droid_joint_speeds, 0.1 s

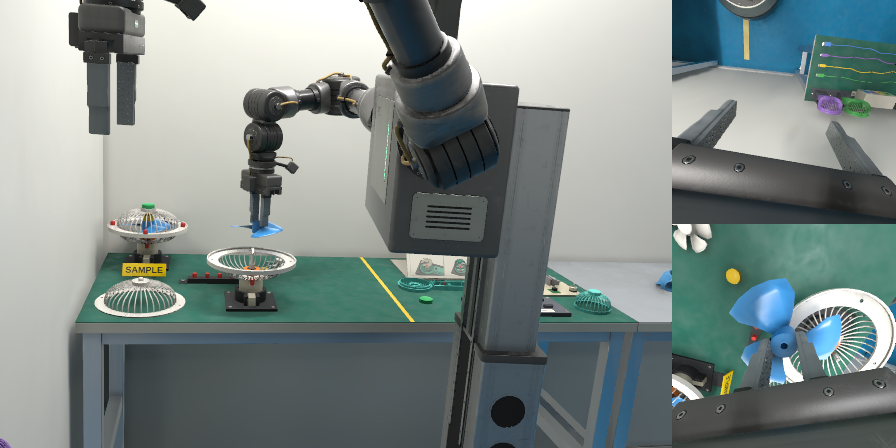R joints 113 80 -119 122 -83 0 92, 356 -501 982, 0 0 -100, -63 78 0, 30. L joints -30 147 40 89 -84 47 126, 497 391 1293, 0 0 -100, 0 100 0, 110. Torso joints 791. Base. Camera 300 1204 1368, -8 -97 -22, -100 6 7

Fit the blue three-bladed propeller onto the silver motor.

[0.04, -0.62, -0.30, 0.42, 0.40, -0.09, 0.95, 1.00, -0.01, -0.02, 0.02, 0.04, 0.02, -0.03, 0.05, 0.00, 0.013, 0.000, 0.000, 0.00]
